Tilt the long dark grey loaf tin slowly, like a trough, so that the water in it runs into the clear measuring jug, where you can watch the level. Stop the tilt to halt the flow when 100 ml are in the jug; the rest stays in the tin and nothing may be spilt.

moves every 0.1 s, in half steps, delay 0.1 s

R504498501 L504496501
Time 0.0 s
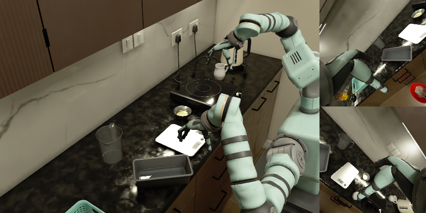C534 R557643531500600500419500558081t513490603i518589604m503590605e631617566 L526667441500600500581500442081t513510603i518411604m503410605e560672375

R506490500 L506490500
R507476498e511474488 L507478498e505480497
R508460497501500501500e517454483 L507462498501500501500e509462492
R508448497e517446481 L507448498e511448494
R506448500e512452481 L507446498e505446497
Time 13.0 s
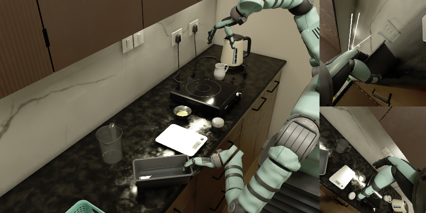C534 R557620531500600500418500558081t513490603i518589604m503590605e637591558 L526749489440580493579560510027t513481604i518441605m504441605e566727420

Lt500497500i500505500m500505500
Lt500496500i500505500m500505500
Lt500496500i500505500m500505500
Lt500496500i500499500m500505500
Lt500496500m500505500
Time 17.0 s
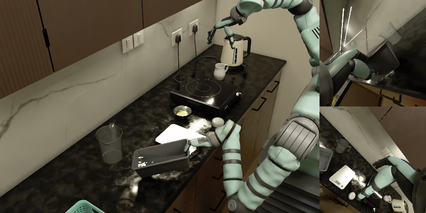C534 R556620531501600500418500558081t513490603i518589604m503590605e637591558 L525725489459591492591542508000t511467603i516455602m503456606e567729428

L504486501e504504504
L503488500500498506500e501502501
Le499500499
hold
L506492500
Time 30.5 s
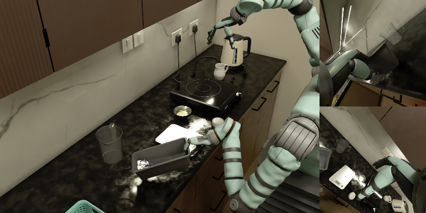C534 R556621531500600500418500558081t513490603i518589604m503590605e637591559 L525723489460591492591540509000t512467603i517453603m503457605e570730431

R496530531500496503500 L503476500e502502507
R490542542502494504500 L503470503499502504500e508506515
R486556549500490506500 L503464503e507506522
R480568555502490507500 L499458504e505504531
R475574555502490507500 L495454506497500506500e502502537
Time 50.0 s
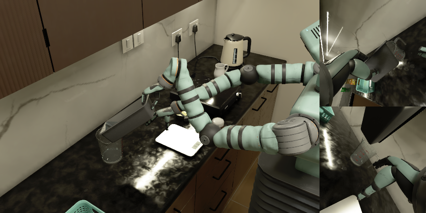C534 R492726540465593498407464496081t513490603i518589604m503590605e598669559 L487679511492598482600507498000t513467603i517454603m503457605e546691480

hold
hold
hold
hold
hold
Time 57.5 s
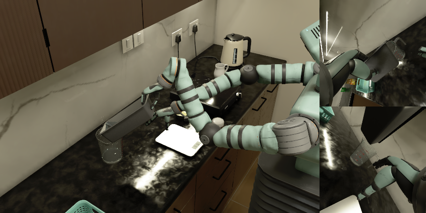C534 R492726540465593498407464496081t513490603i518589604m503590605e598669559 L486679511493598482600507498000t512467603i517454603m503457605e546691480

hold
hold
hold
hold
hold
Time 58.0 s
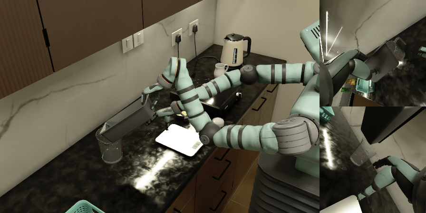C534 R492726540465593498407464496081t513490603i518589604m503590605e598669559 L486679511493598482600507498000t512467603i517454603m503457605e546691480

hold
hold
hold
hold
hold
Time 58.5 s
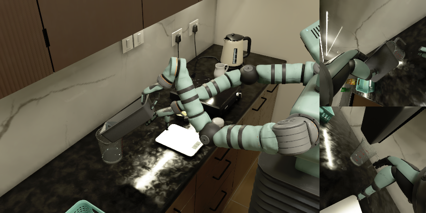C534 R492726540465593498407464496081t513490603i518589604m503590605e598669559 L486679511493598482600507498000t512467603i517454603m503457605e546691480

hold
hold
hold
hold
hold
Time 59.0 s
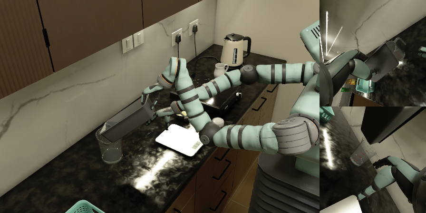C534 R492726540465593498407464496081t513490603i518589604m503590605e598669559 L486679511493598482600507498000t512467603i517454603m503457605e546691480

hold
hold
hold
hold
hold
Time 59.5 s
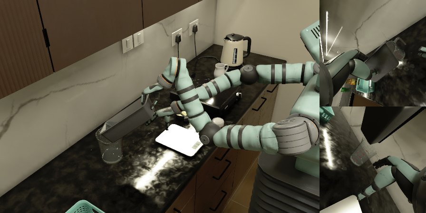C534 R492726540465593498407464496081t513490603i518589604m503590605e598669559 L486679511493598482600507498000t512467603i517454603m503457605e546691480

hold
hold
hold
hold
hold
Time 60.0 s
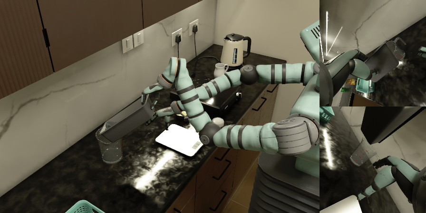C534 R492726540465593498407464496081t513490603i518589604m503590605e598669559 L486679511493598482600507498000t512467603i517454603m503457605e546691480

hold
hold
hold
hold
hold
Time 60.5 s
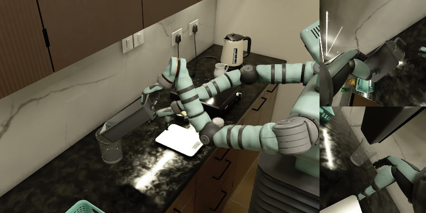C534 R492726540465593498407464496081t513490603i518589604m503590605e598669559 L486679511493598482600507498000t512467603i517454603m503457605e546691480

hold
hold
hold
hold
hold
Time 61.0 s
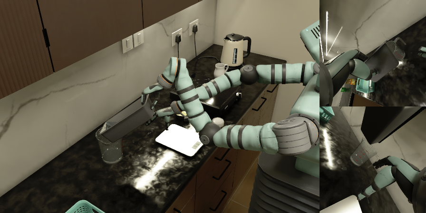C534 R492726540465593498407464496081t513490603i518589604m503590605e598669559 L486679511493598482600507498000t512467603i517454603m503457605e546691480

hold
hold
hold
hold
hold
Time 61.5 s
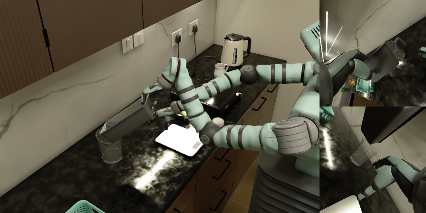C534 R492726540465593498407464496081t513490603i518589604m503590605e598669559 L486679511493598482600507498000t512467603i517454603m503457605e546691480

hold
hold
hold
hold
hold
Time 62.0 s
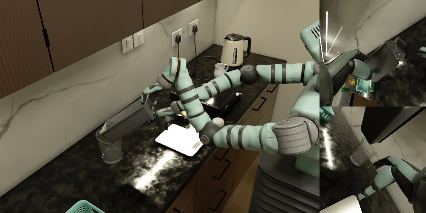C534 R492726540465593498407464496081t513490603i518589604m503590605e598669559 L486679511493598482600507498000t512467603i517454603m503457605e546691480

hold
hold
hold
hold
L507494501500500506500
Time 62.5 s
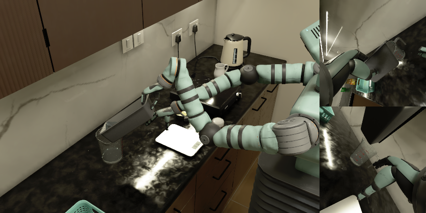C534 R492726540465593498407464496081t513490603i518589604m503590605e598669559 L486679511493598482600507498000t512467603i517454603m503457605e546691480

L510496498500500508500
L513498498502500510500
L513500498503500511500
L514504496504498514500
L517506496504498517500e496524475
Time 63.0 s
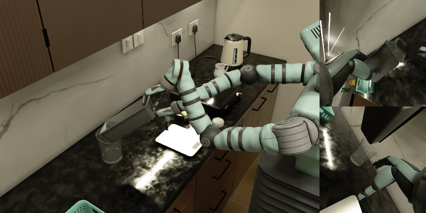C534 R492726540465593498407464496081t513490603i518589604m503590605e598669559 L488680510489598483599511498000t512467603i517454603m503457605e547694479

R507496498 L518508498502500518500e497526470
L518510498500500518500e498526469
L518512498498502520500e497526465
L520512496500502521500e496528462
L524510494503500521500e499528465
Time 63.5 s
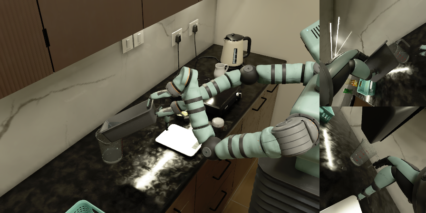C534 R492726540465593498407464496081t513490603i518589604m503590605e598669559 L491685509476596484597524498000t512467603i517454603m503457605e548702472

L535504485504498517500e510528477
L544494475502496513500e522528493
L555488469500494508500e532528507
L563490462499492504500e539528516
L564500461500490503500e546530514
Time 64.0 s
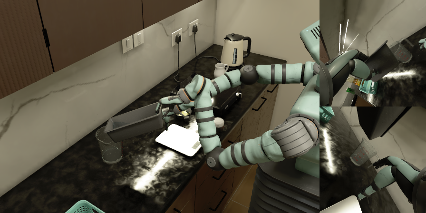C534 R492726540465593498407465496081t513490603i518589604m503590605e598669559 L500686504466593485594534500000t512467603i517454603m503457605e553711468

L562512464500490503500
L553532467499490504500
L545550473499492504500
L537564479499494501500
L530572484499494501500
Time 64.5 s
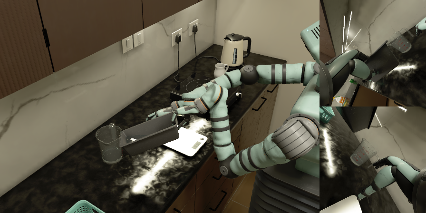C534 R492726540465593498407464496081t513490603i518589604m503590605e598670559 L514694495467593483594534508000t512467603i517454603m503457605e567722467

L522576490499494504500
L515578495499494504500e518526438
L510576498500494503500e511518443
L507570501502496504500e506512449
L506556503502498507500e500506455
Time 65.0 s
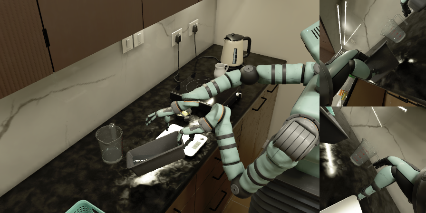C534 R492726540465593498407464496081t513490603i518589604m503590605e598670559 L519717492469593480593534513000t512467603i517454603m503457605e575732451

L507544501502500510500e496504459
L506532500501500511500e495502466
L506524500501500511500e496500472
L507522498502500513500e496498472
L508524500501502514500e494498471
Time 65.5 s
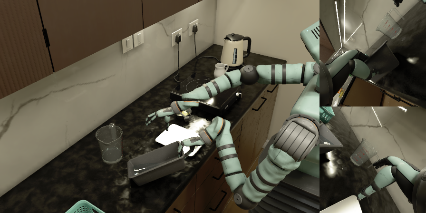C534 R492726540465593498407464496081t513490603i518589604m503590605e598670559 L519731492465592481591538514000t512467603i517454603m503457605e576733440

L508528500501502517500e493498469
L508530500502500518500e494496471
L507528498502500518500e494496476
R506496500 L504524498504500517500e495496479
L506522500504500517500e495498485
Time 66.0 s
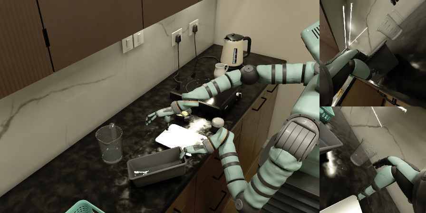C534 R492726540464593498407464496081t513490603i518589604m503590605e598670559 L520740492453587483586549515000t513466603i517454603m503457605e575733432

L506520500502500515500e497498489
L506514500502500513500e498498493
L506512500503500511500
L504510501502500510500
L503508500500500508500
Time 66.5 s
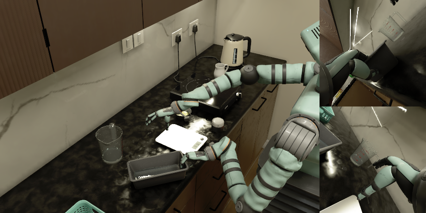C534 R492726540465593498407464496081t513490603i518589604m503590605e598669559 L521746492444582486580558516000t513466603i517454603m503457605e575733428

L503504500500500508500
L503502500
L504500501500498506500
hold
hold
